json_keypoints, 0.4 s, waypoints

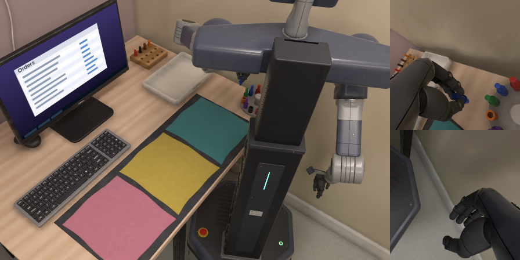R 62 -290 504, -30 0 -95, 95 0 -30, 30, tips 15 24 125, 21 69 125, 4 69 125, -12 70 122, -28 72 109. L 347 99 856, 2 3 -100, -90 -43 -3, 3, tips 15 -37 124, 23 -55 126, 6 -55 125, -10 -42 56, -22 -42 51. Base. Camera -862 182 1843, 66 6 -74, 13 -99 4
{"right": {"points": [97.5, -290.2, 618.6, 38.0, -289.8, 511.4, 85.6, -289.7, 496.6], "thumb": [15.2, 24.3, 124.6], "index": [20.8, 69.0, 125.5], "middle": [4.3, 69.3, 125.2], "ring": [-12.1, 70.2, 121.6], "little": [-27.5, 72.1, 109.4]}, "left": {"points": [344.1, 95.3, 975.7, 336.2, 94.4, 855.4, 356.9, 104.4, 856.2], "thumb": [14.7, -37.2, 124.1], "index": [23.4, -54.9, 125.7], "middle": [6.1, -55.5, 125.3], "ring": [-10.0, -42.2, 56.0], "little": [-22.0, -41.9, 50.7]}, "base": [0.0, 0.0, 0.000]}

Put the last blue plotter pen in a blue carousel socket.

{"right": {"points": [97.5, -291.0, 618.0, 38.3, -290.4, 510.7, 85.6, -290.3, 496.1], "thumb": [15.3, 24.3, 124.6], "index": [20.8, 68.6, 125.3], "middle": [4.3, 69.5, 125.7], "ring": [-12.2, 70.8, 121.6], "little": [-27.0, 72.5, 109.4]}, "left": {"points": [274.3, -23.3, 960.6, 266.9, -23.4, 840.4, 284.8, -14.4, 841.0], "thumb": [16.1, -47.7, 120.2], "index": [22.7, -49.4, 123.5], "middle": [5.5, -50.7, 122.7], "ring": [-10.5, -41.7, 56.7], "little": [-21.6, -41.9, 50.6]}, "base": [-0.1, -0.1, 0.000]}
